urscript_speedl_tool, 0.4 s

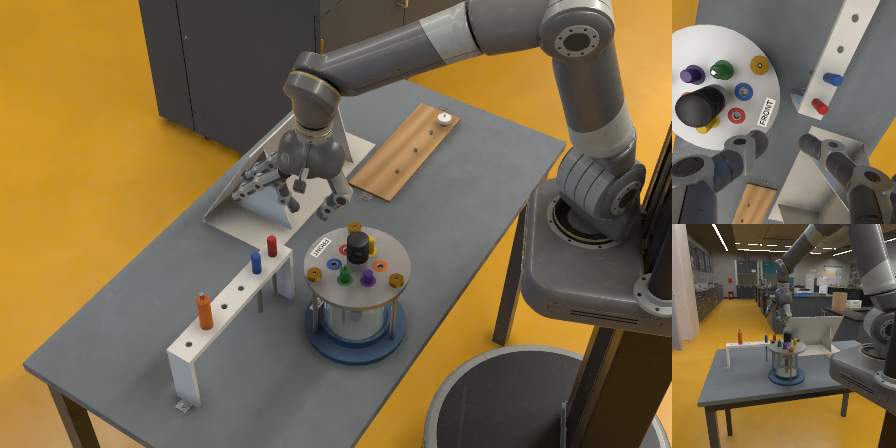R -47 1144 1127, -7 100 2, -96 -7 26, 30, tips 0 -28 176, 30 124 157, 0 26 178, -30 122 159. Base. Camera 1431, 0 73 69, 100 0 0

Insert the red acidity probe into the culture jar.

speedl(in_tool([0.022, 0.141, 0.137, 0.00, 0.00, 0.00]), a=5)
rq_move(204)
set_thumb([0.000, 0.000, 0.000])
set_index([0.000, 0.000, 0.000])
set_middle([0.000, 0.000, 0.000])
set_ring([0.000, 0.000, 0.000])
set_base([0.000, 0.000, 0.000])
